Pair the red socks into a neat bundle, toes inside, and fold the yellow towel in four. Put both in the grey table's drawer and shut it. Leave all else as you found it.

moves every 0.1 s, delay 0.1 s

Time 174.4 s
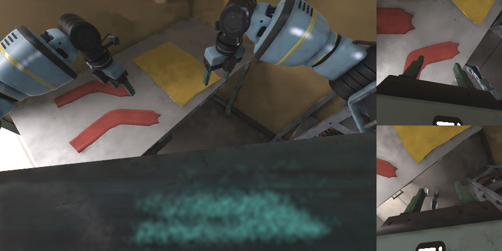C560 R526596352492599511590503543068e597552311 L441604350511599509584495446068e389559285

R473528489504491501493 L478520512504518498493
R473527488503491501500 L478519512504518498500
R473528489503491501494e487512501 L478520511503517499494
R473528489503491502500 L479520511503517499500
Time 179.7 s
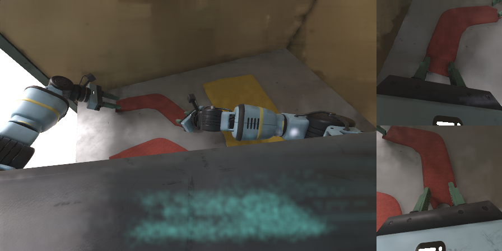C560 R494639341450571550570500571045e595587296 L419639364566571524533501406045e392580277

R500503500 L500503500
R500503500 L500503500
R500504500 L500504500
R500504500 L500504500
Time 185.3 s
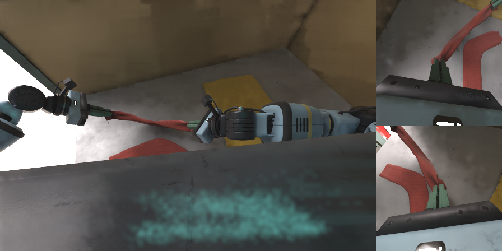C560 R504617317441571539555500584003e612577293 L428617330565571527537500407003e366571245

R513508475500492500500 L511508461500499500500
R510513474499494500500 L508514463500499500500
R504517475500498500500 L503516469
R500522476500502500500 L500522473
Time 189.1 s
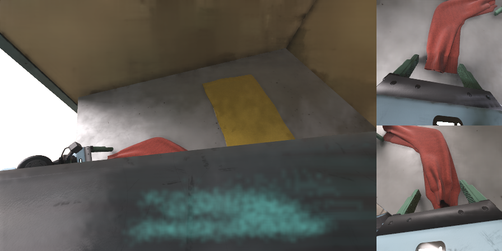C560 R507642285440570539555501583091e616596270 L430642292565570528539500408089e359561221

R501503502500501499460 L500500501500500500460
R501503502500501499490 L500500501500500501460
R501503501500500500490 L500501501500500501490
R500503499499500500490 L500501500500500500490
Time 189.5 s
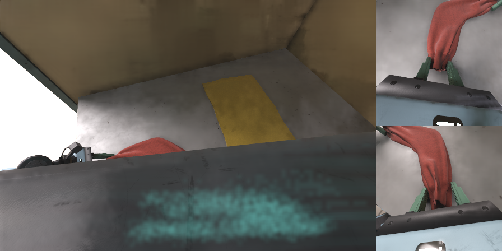C560 R507642285441570540556500583057e616596270 L430642292565571528539500408039e359561221

R500503499499500499490 L500502500500500500490
R500503499499500499490 L500502500500500500490
R500503500499500500490 L500502500500500500490
R500503500499500500490 L499502500500500500490
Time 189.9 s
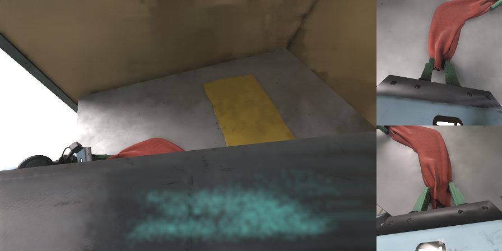C560 R507642285441570540556500583047e616596270 L430642292565570528539500408027e359562222

L499502500500500500490
R500503499499500499490 L499502500500500501491
R500503499499500499490 L500502500500500501493
R500503499499500500490
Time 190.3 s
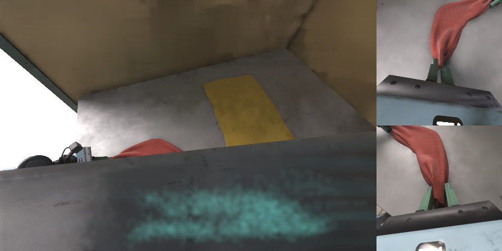C560 R507642285441570540556500583028e616596270 L430642292565570528539501408008e359562221

R500503500499500500490
R500503500499500499491
R500503500499500499491 L500503500
R500503499499500500495
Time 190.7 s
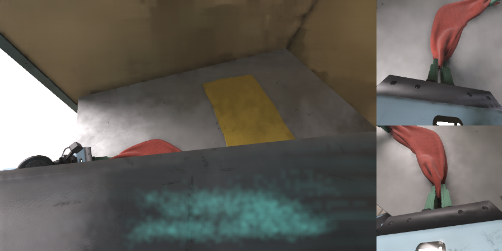C560 R507641285441570540556500583010e616596270 L430642292565570528539501408008e359561222

R501503500499500500495 L500502499
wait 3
L500503500
hold
hold
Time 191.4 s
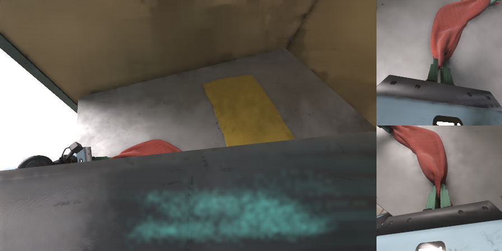C560 R507641285440570540555500583007e616596270 L430642292565570528539501408008e359562222

L500502499
hold
hold
L500503500
hold
hold
R501504500
hold
R501503500 L500502500
hold
hold
L500503500
hold
hold
L500502500
R501504500
L500503500
R501503500
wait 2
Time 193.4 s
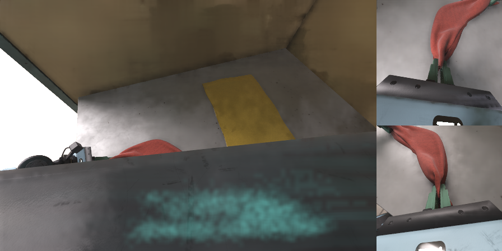C560 R507641285440570540555500583007e616596270 L430642292565570528539501408008e359562222

hold
hold
L500502500
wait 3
R497495503495501492500
R493487506490502484500
R489481507488501482500
R488481506487501482500
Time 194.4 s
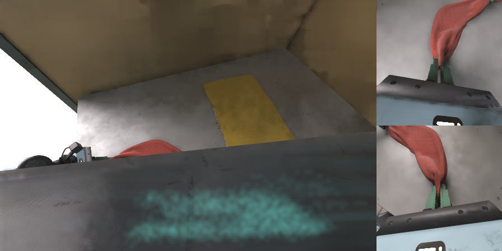C560 R505639286449578535557500582007e610597276 L430642292565571528539501408008e359562222

R485482507487502482500
R482484508488502482500e443494536
R480486509488501481500
R479489509488501482500
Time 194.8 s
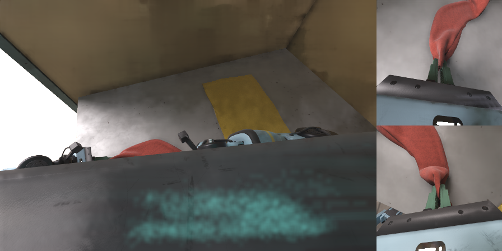C560 R500633288469592522558500582007e589596292 L430642292565571528539501408008e359562221

R479493509487501483500e448482523
R479497509487501483500e451472525
R479500510488502482500e452468523
R480503509488502483500e453469516
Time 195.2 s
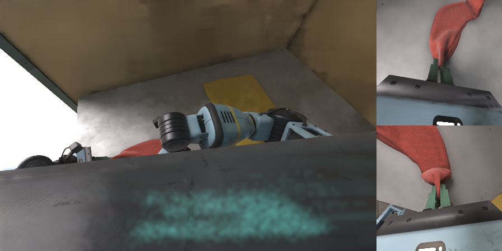C560 R492629292495600504559500581007e566588303 L430642292565571528539501408008e359561221

R482505508488502483500e455471510
R484508508487502483500e455473505 L500503499
R486511507487502484500e455478499
R489511506488502485500e456483493
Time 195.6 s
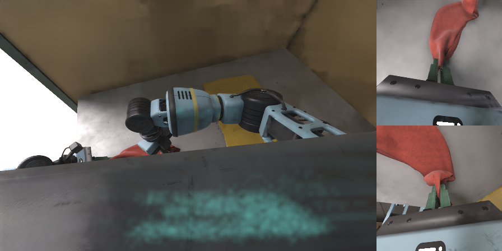C560 R483630296521597485560499580007e546575308 L430642292565571528539501408008e359561221

R491509505490501487500e462491488
R494507504493501491504e471498487
R496505502497501495500e484501491
R498501502500500499507
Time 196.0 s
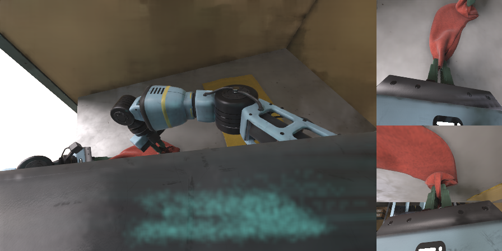C560 R478635298541585467562500579011e529571303 L430642292565570528539501408008e359561221

R498501502
R496499504501500502500
R490498508504500505500
R485495512507500509507
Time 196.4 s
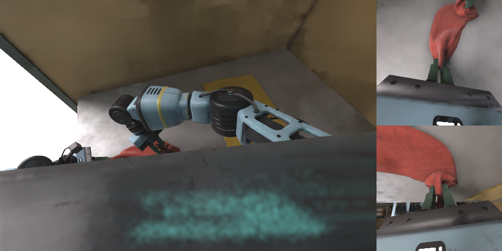C560 R477635299541585467562500579018e527570303 L430642292565570529539501408008e359561221

R484488512510500512500
R486480511511499514507
R493474510511496515500
R500473507509493515510
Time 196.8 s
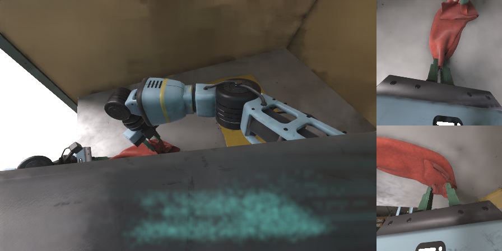C560 R471630304527594480562500579032e531566306 L430642292565570529539501408008e359561221

R510479504506487512500
R520486502503481509509
R525490500501478507500e535492511
R526491500501477506510e535491509
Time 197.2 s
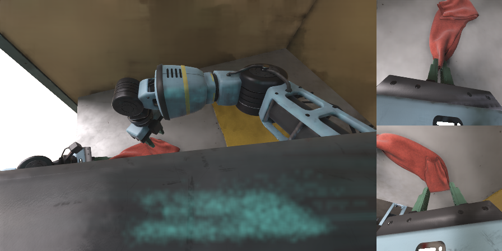C560 R475621306510599493546501589051e545562313 L430642292565570529539501408008e359561221

R525492500501476506500
R526492500500476506509
R525491500500477506500
R525492499501478506505
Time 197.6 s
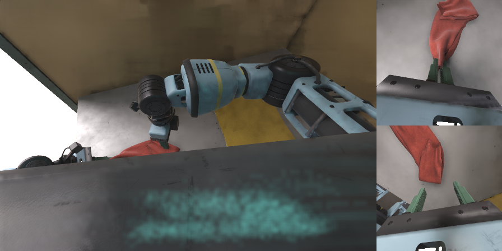C560 R486617306502600497511502599070e561559316 L430642292565570529539501408008e359562221

R520493499501482505500
R514495500500487503500
R507498500500493501500
hold
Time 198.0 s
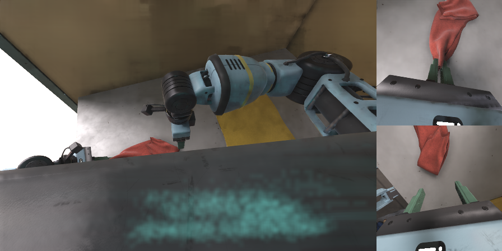C560 R495614305494600498484501599075e574557316 L430642292565570529539501408008e359561221

R500500500
hold
R501500501500501500497 L500501499
R509500504500502500500 L502496500498502504500
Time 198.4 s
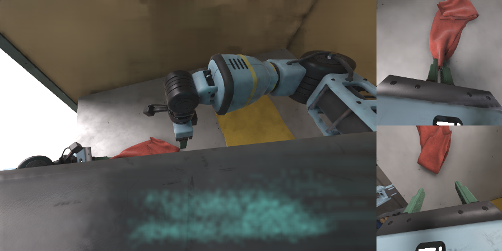C560 R495613305494600498482500598075e575557316 L430642292565570529539501408008e359562221

R519499508500504499494 L506489501496503508500
R532499513500507499500 L509480502494505513500
R542499517500509499494 L511474502493506517500
R546499518500509499500e543492489 L512472503493506519500
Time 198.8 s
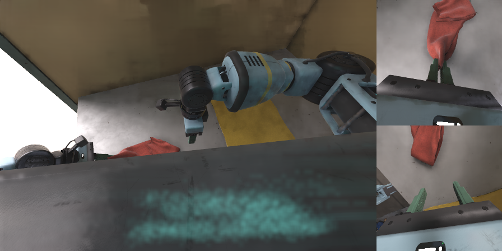C560 R506613310495600499490500599060e583556315 L433636292556581520533500406008e359561224

R545498518500509499494 L514473504493506519500
R545498518500510498500 L516476504494507519500
R545499518499510498494 L519479505495507519500
R545499519499509498500 L522481505495507519500
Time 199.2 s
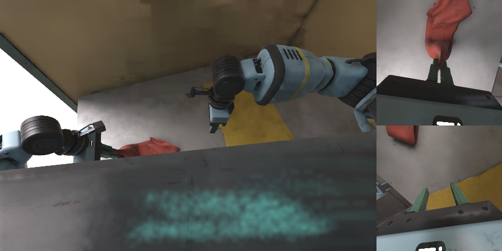C560 R526612317497600500504500600048e601554309 L439625294531595508524500403008e363568235

R545498518500509499495 L523483505495507519500
R546498518500509499500 L525486505495508520500e538515562
R544499517500509498497 L526490505496508520500e540502563
R535499514500508498500 L526493506497508520500e541491561
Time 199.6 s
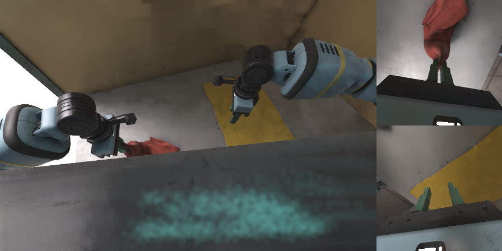C560 R545612325499600500518501598040e616551300 L448618296503600501513500401008e376578260

R525499510500505499500 L525496506498508520500e544485557
R513499506 L525499506498508520500e546482551
R504500502500501500500 L524503505499507519500e549480545
L523506505499507519500e550479539
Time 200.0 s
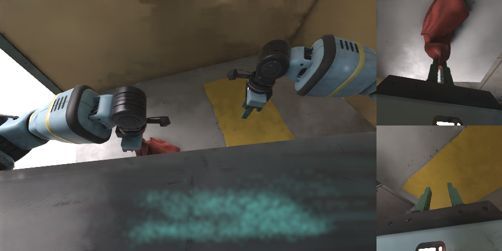C560 R554611329500600500524500597040e622550295 L459617299472596500501500400008e395572284

L522510504500508519500e553479533
L521513504501508519500e555480527
L519515504501507519500e557483520
L516517503501507519500e556489513
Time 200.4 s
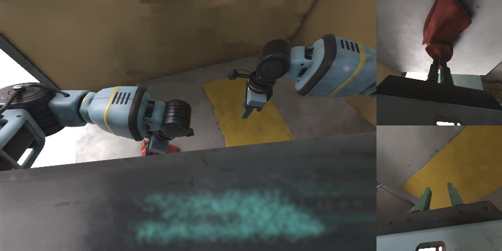C560 R554611329500600500524500597040e622550294 L467620301449586505491500400007e418563298

L514519502502508519500e557494507
L513522502503508519500e557499502
L512521502503507518500e553502497
L508514501502505512500e536503496
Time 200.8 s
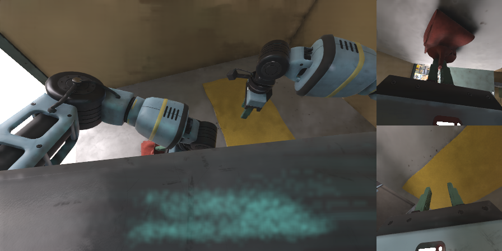C560 R554611329500600500524501597040e622550295 L473630303424564516479500402007e443560302

L505506500501502505507e516501498
L503502499e507498500
L503501499500501499508e505494501
L506500499499501496500e504492501
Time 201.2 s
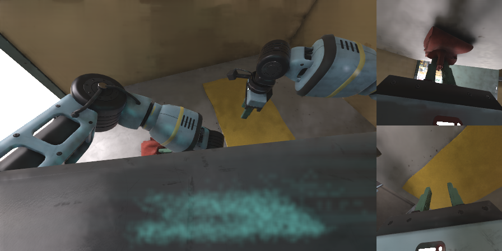C560 R554611329500600500524501597040e623550294 L475632302420557519477499403014e454561301

L511499498499500494503e502491501
L516498496498500490500e500493501
L519495495497500487505e496491503
L517480497496500485500e490472507
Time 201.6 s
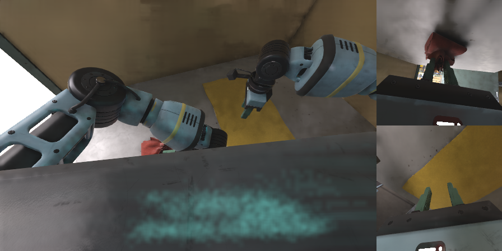C560 R554611329500600500524500597040e622550295 L481632301427566518476500403026e455558302

L512465498496500483507e480460509
L505461500496500481500e468454507
L496467501495500479510e455460504
L485476504494500477500e436474499
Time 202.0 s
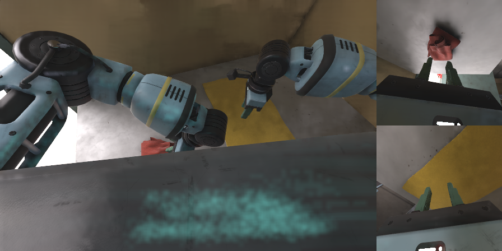C560 R554611329500600500524500597040e622550295 L485619301447584513476500403041e447543305

L476485507493499475511e421489492
L471488509494499474500e415496482
L471490507495500476505e420500474
L476491505496500480500
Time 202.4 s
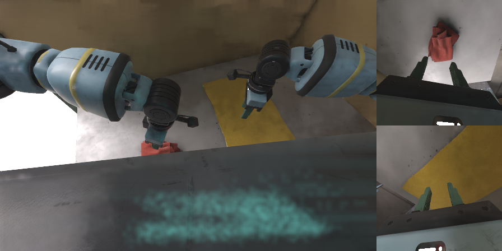C560 R554611329500600500524500597040e623550294 L475612303482598504476500403059e415535301

L483494504497500486500
L491497503498500493500
hold
hold
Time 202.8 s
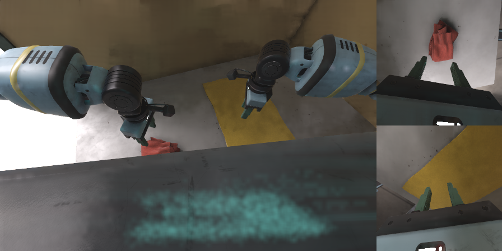C560 R554611329500600500524500597040e623550295 L469609304500600500476500403060e395536292

L500500500500500500500
hold
hold
B499498501
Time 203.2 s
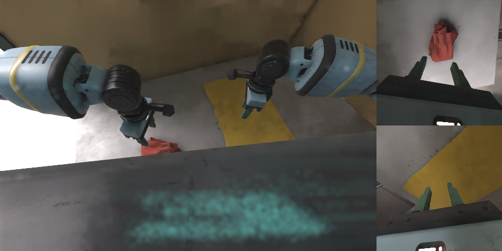C560 R554611329500600500524500597040e623550295 L469609304500600500476500403060e395536292

B499495502
B499492504
B499489506
B498485508
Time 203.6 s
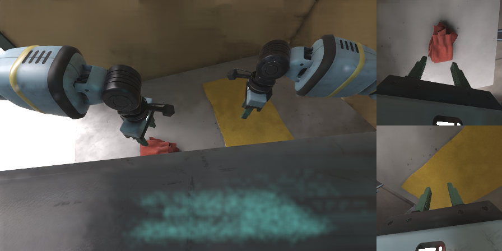C560 R554611329500600500524500597040e622550294 L469609304500600500476500403060e394536292

B498481510
B498479511
B497476512
B497474513
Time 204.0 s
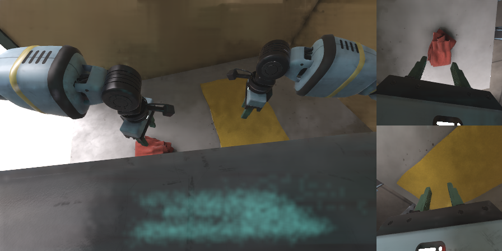C560 R554611329500600500524500597040e621550294 L469609304500600500476500403060e394537292

B497471515
B496469517
B496467518
B496465518
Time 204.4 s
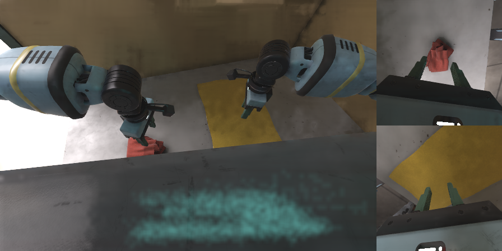C560 R554611329500600500524500597040e623550294 L469609304500600500476500403060e395536292

B496463518
B496462519
B496462520
B496461521
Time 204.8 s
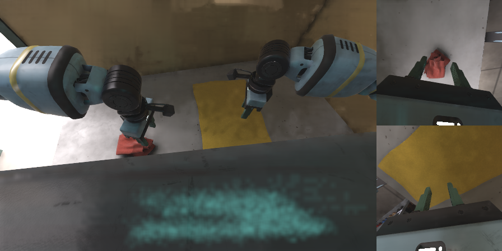C560 R554611329500600500524500597040e621550294 L469609304500600500476500403060e393536293

R500500500 B496461521
B496461520
B496462520
B496462520
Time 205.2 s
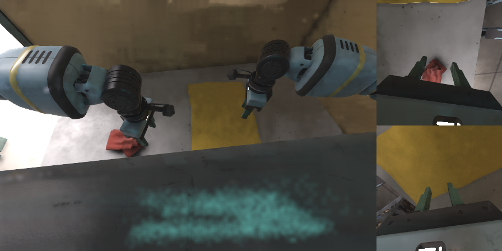C560 R554611329500600500524500597040e621550294 L469609304500600500476500403060e393536293

B496463519
B496464518
B496466518
B496467517
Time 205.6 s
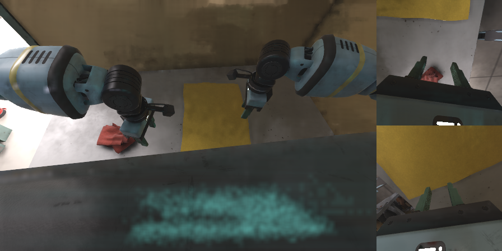C560 R554611329500600500524501597040e621550294 L469609304500600500476500403060e393536292

B497469516
B497472515
B497475514
B497477512
